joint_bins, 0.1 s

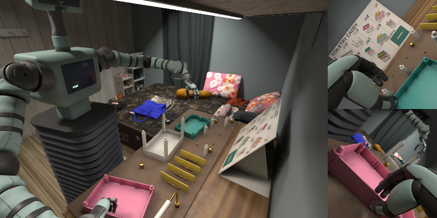R joints 29 47 -17 54 144 -113 -69, 432 -349 840, -3 33 -94, -6 94 33, 15, tips 12 25 104, 18 53 105, 4 54 105. L joints 48 70 -44 89 97 -55 11, 567 324 999, 8 -4 -100, -87 48 -9, 30, tips 13 -18 104, 17 -61 105, 3 -60 105. Torso joints 308. Base. Camera 716 -582 1374, -31 84 -44, 94 33 -2

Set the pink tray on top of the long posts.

128 127 128 126 127 128 127 23 128 128 128 128 127 128 128 127 128 128 128 128 128 128 128 128 95 128 128 128 128 128 128 128 128 128 128 128 128 128
